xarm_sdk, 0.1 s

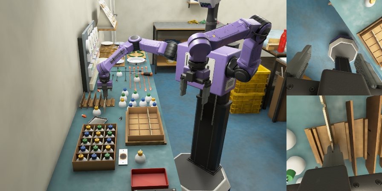R 457 -478 43, 0 0 -100, 75 -66 0, 2. L 536 243 338, 0 0 -100, 0 -100 0, 94. Base. Camera 1312 730 778, -63 -64 -44, -71 70 1
right.set_servo_cartesian([457.4, -478.5, 42.9, -179.9, 0.1, 48.7])
right.set_gripper_position(15)
left.set_servo_cartesian([535.8, 242.7, 338.5, -180.0, 0.0, 0.0])
left.set_gripper_position(850)
base.move(0.0, 0.0, 0.0)

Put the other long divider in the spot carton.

right.set_servo_cartesian([457.5, -478.1, 64.9, -179.9, 0.1, 48.6])
right.set_gripper_position(0)
left.set_servo_cartesian([535.8, 242.8, 338.4, -180.0, 0.0, 0.0])
